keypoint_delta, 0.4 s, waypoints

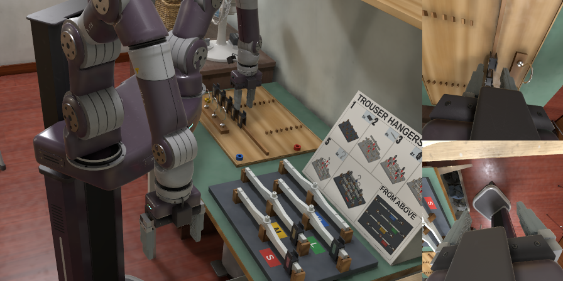R -36 720 761, 0 100 0, -86 0 -52, 94. L 158 835 1568, 0 100 0, -92 0 -40, 36. Base. Camera 931, 3 53 85, 100 -6 0

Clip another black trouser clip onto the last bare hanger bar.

R500500500 L500536499501500500501499501 B500500500
